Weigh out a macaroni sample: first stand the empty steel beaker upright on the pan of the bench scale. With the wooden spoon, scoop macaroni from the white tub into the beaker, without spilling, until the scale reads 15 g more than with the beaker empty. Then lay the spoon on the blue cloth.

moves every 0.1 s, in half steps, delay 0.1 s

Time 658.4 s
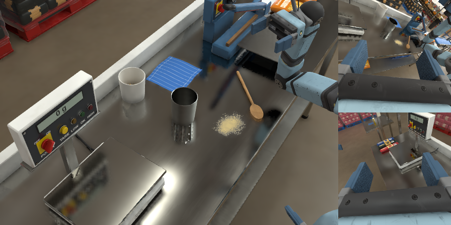C547 R570664480416513447447501585094e621751536 L558693350463513592583461539094e614765258

hold
R500496500 L500496500
R500484500e500484500 L500484500e500484500
R500470500e500470497 L500470500e503470500
R503458500e500458500 L503458500e500458500
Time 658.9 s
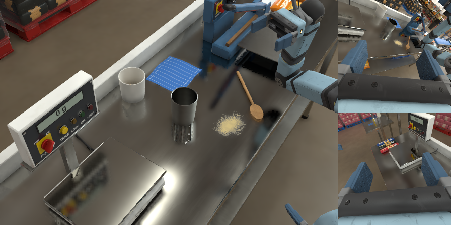C547 R570661480416513447447501585094e621750537 L557691350463513592583461539094e613764258

R501448499e500446506 L503450500e494452500
R500450500e500446506 L500450500e494452500
R500458500e500458500 L497456500e497458500
R499460501e500460500 L500460500e500460500
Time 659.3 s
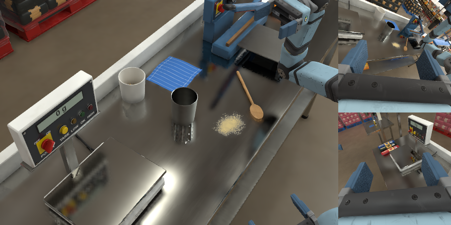C547 R570650480416513447447500585094e621739538 L558680350463513592583461539094e613754258

R499460501e500460500 L500460500e500460500
R500462500e500462500 L500460500e500460500
R500462500e500464500 L500462500e500462500
R500464500e499464499 L500464500e503464500
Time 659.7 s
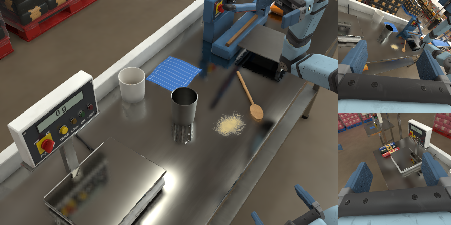C547 R570641480416513447447500585094e621730538 L558671350463513592583461539094e612745258

R500466500e500466497 L500466500e503464500
R500474500e500476492 L500474500e508470500
R500486500 L500488500e507484498
hold
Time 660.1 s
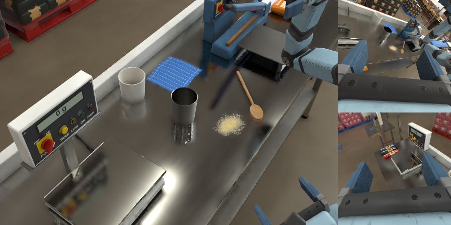C547 R570635480416513447447501585094e621723537 L558665350463513592583461539094e613737258

R499500499
hold
hold
R490518504501506496497
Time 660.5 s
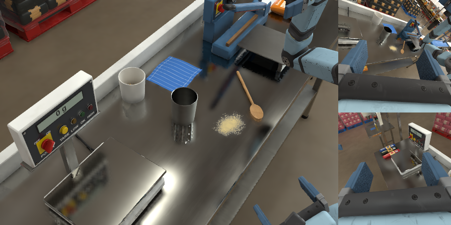C547 R570635480416513447447501585094e621723537 L557665350463513592583461539094e614737258

R476540508501512490492
R463564512501516484500
R454580516502520480494
R448588517501524479500
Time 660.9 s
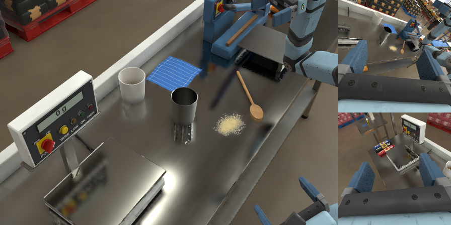C547 R564645482413521456455504589080e624727535 L558665350463513592583461539094e613737258

R448590517502526477494
R449590518502526477500
R449592518502526477494
R449592518502526477500
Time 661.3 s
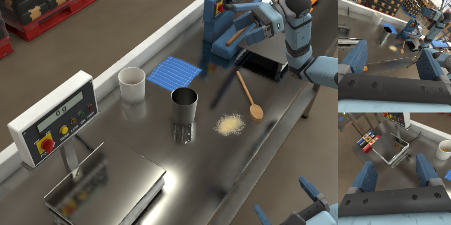C547 R552666485411537473474509596068e630734533 L558665350463513592583461539094e613737258

R449590518502524477494
R449590518502524477500
R449590518502526477494
R451590516502526477500
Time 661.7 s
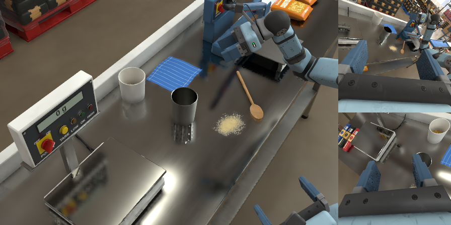C547 R541686489415552490495510599056e634736533 L558665350463513592583461539094e613737258

R451590516502524477496
R452590518502524477500
R452590518502522480496
R452588515503520483500e481512485
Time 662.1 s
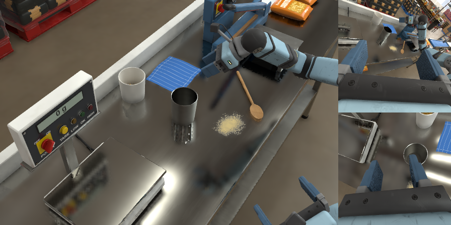C547 R530706493425566506515507599048e633735534 L558665350463513592583461539094e613737258

R451588514501518484500
R449588515501516484500
R451588516500516486497
R454584514501514487500
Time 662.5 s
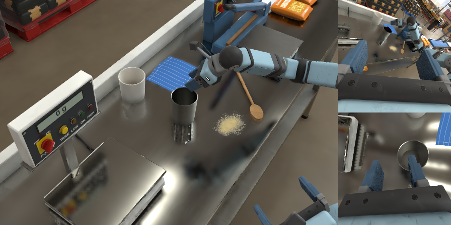C547 R519726497435575517529503596045e629737530 L558665350463513592583461539094e614736258

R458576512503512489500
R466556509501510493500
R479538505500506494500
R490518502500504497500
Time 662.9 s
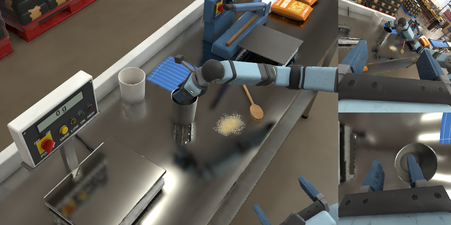C547 R511741499443579523537500593045e623741525 L557665350463513592583461539094e614736258

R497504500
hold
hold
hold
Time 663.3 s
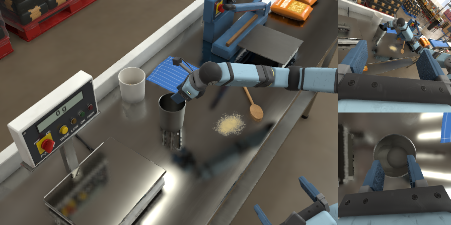C547 R510743499444579523538500592045e622742524 L558665350463513592583461539094e614736258

R493500496500498500500
R486500489500496500500
R484500488
R487502490500498500500
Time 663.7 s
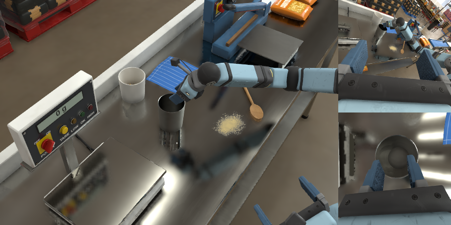C547 R508743498444579522537500593045e621742523 L558665350463513592583461539094e614736258

hold
R499500499
hold
hold
R486500489500496500500
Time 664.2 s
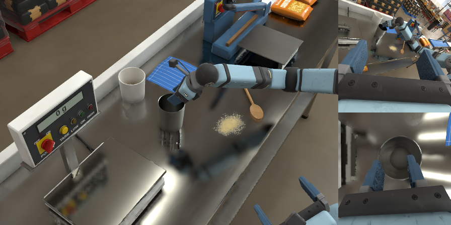C547 R507743497443579522536500593045e619742522 L558665350463513592583461539094e614736258

R471502475500494500500
R461512468500494500500
R460524470499492501500e471516467
R473536482
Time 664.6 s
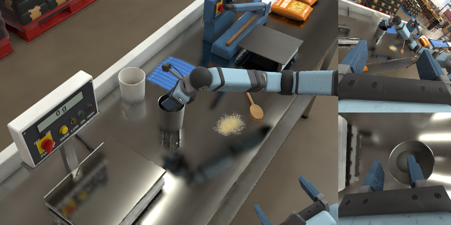C547 R500745492443579520532500595045e615743519 L558665350463513592583461539094e614736258

R489540495
R497540500
R500536500
R501532499 L500500500
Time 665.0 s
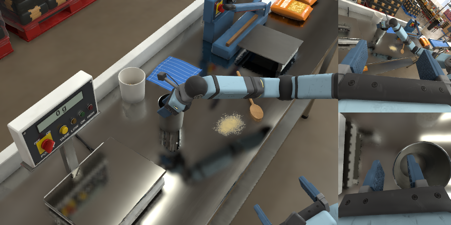C547 R498753490442579518531501595045e614746515 L558665350463513592583461539094e613737258

R500528500
R500516500
hold
hold
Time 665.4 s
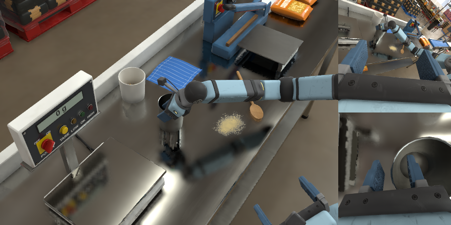C547 R498758490442579518531501595045e615747515 L558665350463513592583461539094e613736258

R501500501500500500460
R501500501500500500460
R500500500500500500460
R500500500500500500476
hold
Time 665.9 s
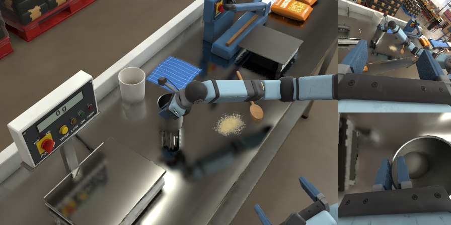C547 R498758490442579518531501595012e616747515 L558665350463513592583461539094e613736258

hold
hold
R499500501500500500500
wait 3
R497478494
R496454487500498500500
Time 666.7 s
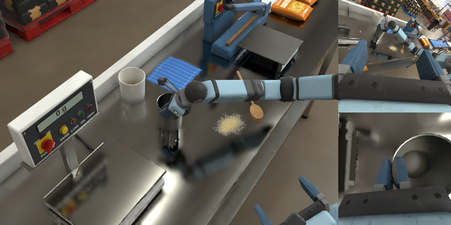C547 R498758490442579519531500595011e615747515 L558665350463513592583461539094e613736258

R494428480e469460518
R491410475500496500500e461450518
R487404465500494500500
R482410452500492500500
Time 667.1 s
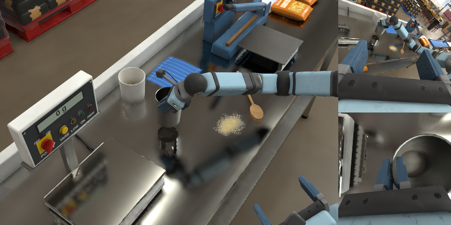C547 R496743486441579517529501596011e609741517 L558665350463513592583461539094e613736258

R475428434501488499500
R469450417500486500500
R464474404501484501500e444486454
R463492400501484501500e448480459
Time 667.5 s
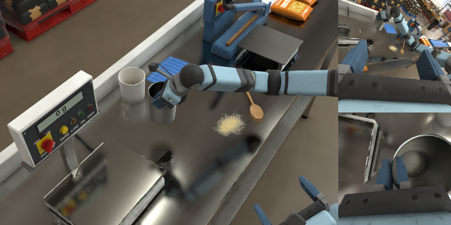C547 R491728472441579512521500598011e597736510 L558665350463513592583461539094e614736258

R463498400500484500500e451486453
R463500400500482500500e454494441
R463502400500482500500
R463502400499484501500
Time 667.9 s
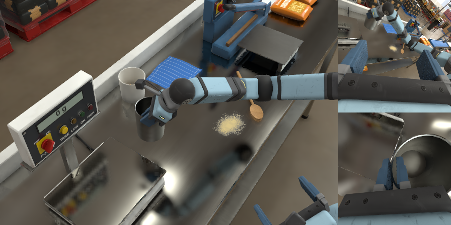C547 R482727450439579505508500600011e585733498 L558665350463513592583461539094e613737258

R464500399499484501500e458476448
R466500400500484500500e457468450
R464500404500484500500
R467506410500484500500
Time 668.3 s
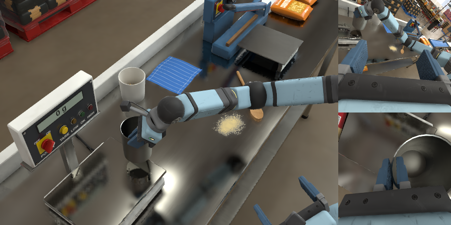C547 R474727428439579498496500600011e576729486 L558665350463513592583461539094e613736258

R478520437501488501500
R487536465
R496542487499498501500
R500538497
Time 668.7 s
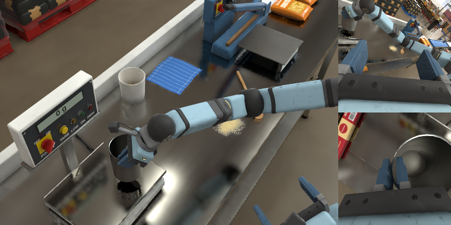C547 R469731414439579493488499599011e571728475 L558665350463513592583461539094e613736258

R500528500500500500500
R500520500501500499533
R500510500
hold
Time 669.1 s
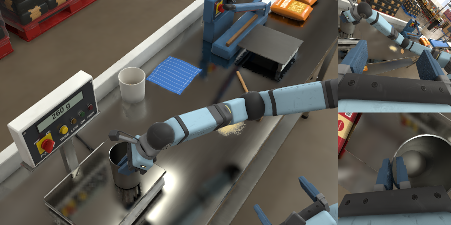C547 R468737413439579492487500599011e573730475 L558665350463513592583461539094e613736258

R500504503
hold
hold
hold
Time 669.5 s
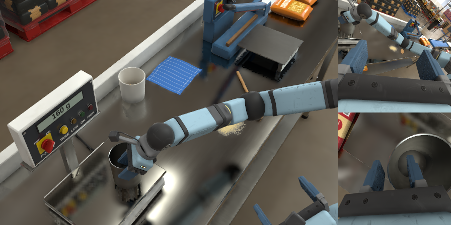C547 R468739413440579492487500599044e573730475 L558665350463513592583461539094e613736258

hold
hold
R501480499
R504454501
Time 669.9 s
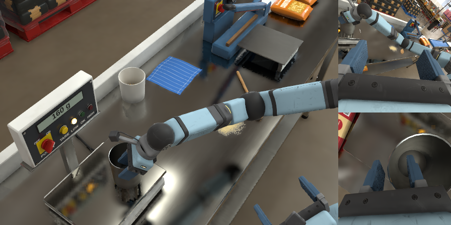C547 R468738413440579492487500599044e573730475 L558665350463513592583461539094e613736258

R511432508500498500500
R520424519500494500500
R540452545500484500500e518500553
R556492568500476500500
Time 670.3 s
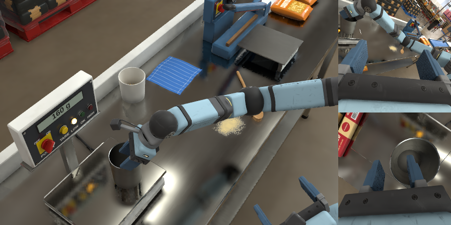C547 R471725415439579491485500599044e571726478 L558665350463513592583461539094e613736258

R564512581499474499500
R564514581499474499497
R565514579500472500500
R567512578500472500500
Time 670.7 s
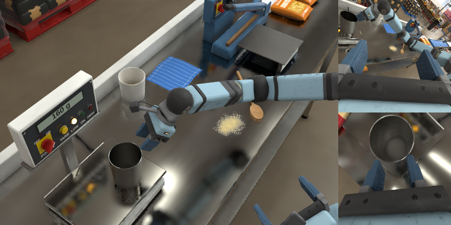C547 R484725431442579480467500594044e582729498 L558665350463513592583461539094e613737258

R567514581499472499500
R567514581499472499500
R565514579500474500500
R565514579500474500500e583478578
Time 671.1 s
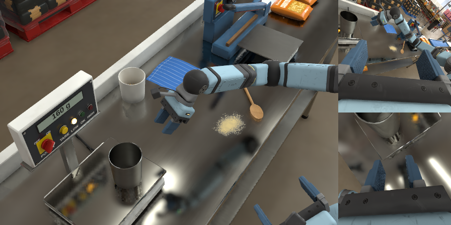C547 R497727447447579469450500587041e599728518 L558665350463513592583461539094e613737258

R567514581499472499500
R567514581499472499500
R567514584501472499500
R565514582501472499500
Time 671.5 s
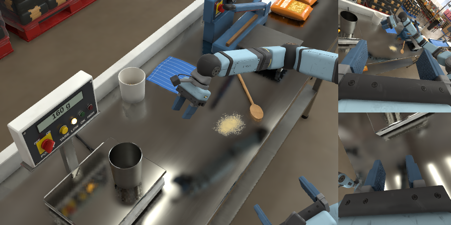C547 R514730466455579458432500573041e617721535 L558665350463513592583461539094e614736258

R562514577500474500500
R561512572500476500500e575388555
R551510560499480499500e552358544
R536506543499484499500e522334526
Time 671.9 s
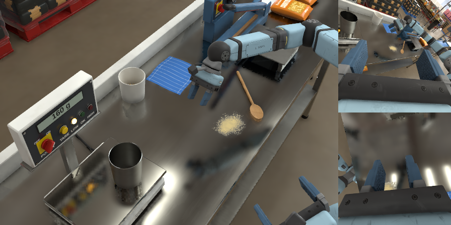C547 R528733484464579450419499558041e635701549 L558665350463513592583461539094e614736258

R527504532500488500500e504332507
R525502535501490499500e501364496
R532506539501488499500
R545508557500482500500
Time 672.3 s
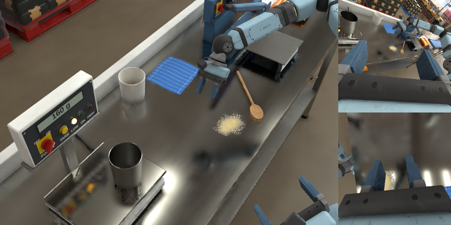C547 R535734492470579447413500550041e638668551 L557665350463513592583461539094e613737258

R559512574500476500500
R567512581500474500500
R568512582500472500500
R567512581499472499500
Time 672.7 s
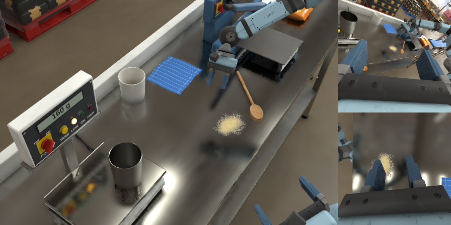C547 R547736507478579443406499535041e644654550 L558665350463513592583461539094e614736258

R568514579500472497500
R569514581501472499500
R567516581500472500500
R565524579500472500500
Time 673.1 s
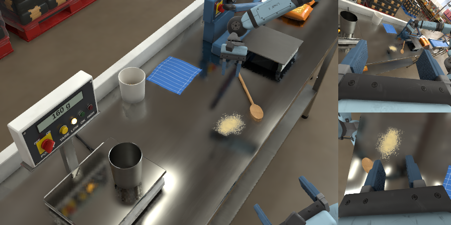C547 R562739525490579439401499515041e651648550 L558665350463513592583461539094e614736258

R564538575501472499500
R556558568500474497500
R549572558500476497500
R540580547501478499500
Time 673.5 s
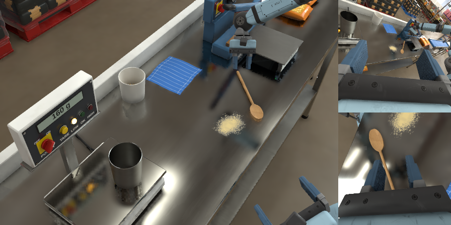C547 R576747541502579438400499495041e652650550 L558665350463513592583461539094e614736258

R532578539501482499500
R525560529501488499500
R517540519501492499500
R509520508
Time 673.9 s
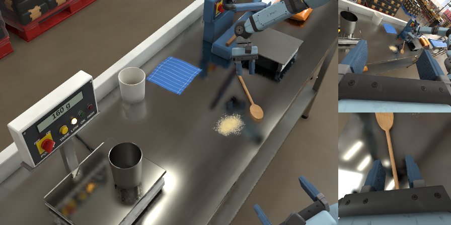C547 R583762551510579439402500483041e648659552 L558665350463513592583461539094e614736258

R501506501500498500500
hold
hold
R501516499500500500497
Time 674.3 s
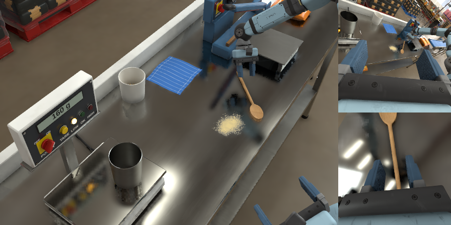C547 R584765552512579439402500480041e647661552 L558665350463513592583461539094e614736258

R503532500500500500496
R503544500
R503548500
R504542499
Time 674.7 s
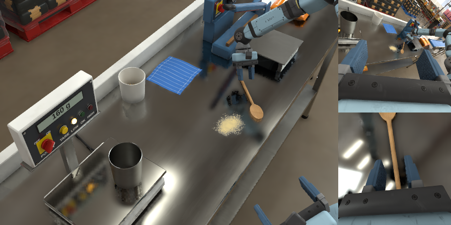C547 R584771552512578439402500480037e646665553 L558665350463513592583461539094e614736258

R501532499
R500524500
R500520500
R500512500
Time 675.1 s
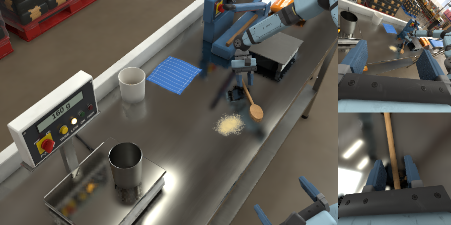C547 R585778551512578439402500480037e644670553 L558665350463513592583461539094e614736258

hold
hold
R500500500500502500463
hold
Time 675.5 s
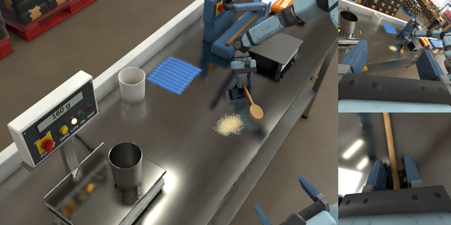C547 R585780551512579439402500481037e643671553 L558665350463513592583461539094e614736258

hold
hold
hold
hold
hold
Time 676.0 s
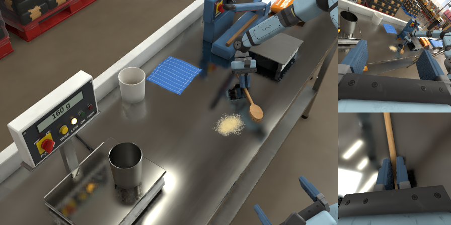C547 R585780551512578439402500481011e643671553 L558665350463513592583461539094e614736258

hold
R500478500
R494454497503500500500
R471436486507506501500
R449430473511514503500
